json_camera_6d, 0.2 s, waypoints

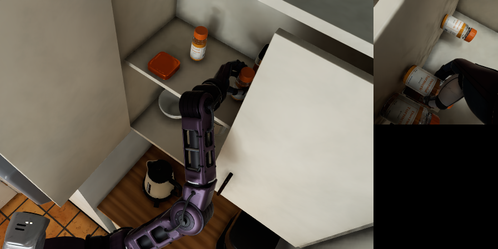R 153 -115 761, 89 2 45, -22 -85 48, 36, tips 14 14 104, 17 63 105, 3 62 105, -11 57 102, -23 60 92. Camera 2359, 9 -51 -86
{"arm": {"position": [0.153, -0.115, 0.761], "rotation": [-0.388, 0.530, 0.754, -0.223, -0.847, 0.482], "gripper": 0.036, "thumb": [0.014, 0.014, 0.104], "index": [0.017, 0.063, 0.105], "middle": [0.003, 0.062, 0.105], "ring": [-0.011, 0.057, 0.102], "little": [-0.023, 0.060, 0.092]}}

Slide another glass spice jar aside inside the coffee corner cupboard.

{"arm": {"position": [0.153, -0.119, 0.755], "rotation": [-0.385, 0.530, 0.755, -0.224, -0.848, 0.481], "gripper": 0.021, "thumb": [0.013, 0.032, 0.101], "index": [0.017, 0.051, 0.103], "middle": [0.004, 0.057, 0.104], "ring": [-0.010, 0.055, 0.102], "little": [-0.023, 0.059, 0.092]}}
